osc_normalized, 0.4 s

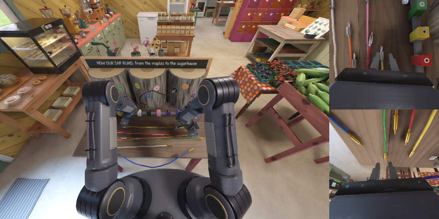R 410 -223 75, -4 -53 -85, 99 6 -9, 23. L 516 316 54, 6 50 -87, 99 -13 0, 23. Base. Head 0 50. Camera 51 1 772, 64 0 -77, 0 -100 0

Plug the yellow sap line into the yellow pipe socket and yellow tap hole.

[0.327, 0.010, -0.110, 0.017, -0.042, -0.017, 0.58, 0.000, 0.000, 0.000, 0.000, 0.000, 0.000, 0.58, 0.000, 0.000, 0.000, 0.000, 0.000]
